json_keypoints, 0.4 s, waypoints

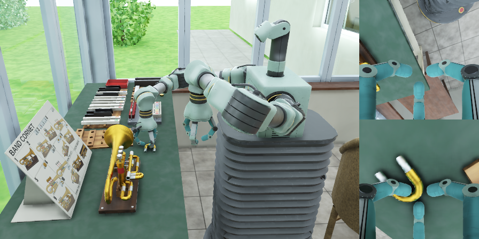R 540 -121 4, -3 6 -100, 45 -89 -7, 28, tips 0 -22 132, 19 11 132, -19 10 132. L 339 220 217, 0 0 -100, -98 -17 0, 26, tips 0 21 133, 18 -10 133, -18 -10 133. Base. Camera 423 1146 735, -2 -90 -43, -100 2 0
{"right": {"points": [543.7, -128.2, 123.3, 528.9, -99.5, 5.3, 550.3, -142.0, 1.9], "thumb": [0.0, -21.9, 132.4], "index": [18.9, 11.0, 132.4], "middle": [-19.0, 10.5, 132.1]}, "left": {"points": [338.9, 220.2, 336.7, 316.3, 215.6, 216.8, 361.2, 223.6, 216.7], "thumb": [0.0, 21.2, 132.6], "index": [17.8, -10.3, 132.7], "middle": [-17.9, -10.5, 132.6]}, "base": [0.0, 0.0, 0.000]}

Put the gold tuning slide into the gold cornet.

{"right": {"points": [543.6, -128.2, 119.3, 532.2, -105.5, 0.8, 547.1, -136.0, -1.6], "thumb": [0.0, -14.2, 132.4], "index": [12.5, 7.1, 132.4], "middle": [-12.6, 7.5, 132.2]}, "left": {"points": [338.4, 219.8, 337.4, 316.0, 215.2, 217.5, 360.6, 223.2, 217.4], "thumb": [0.0, 20.8, 132.5], "index": [17.7, -10.4, 132.5], "middle": [-17.5, -9.3, 132.4]}, "base": [0.0, -0.3, 0.000]}
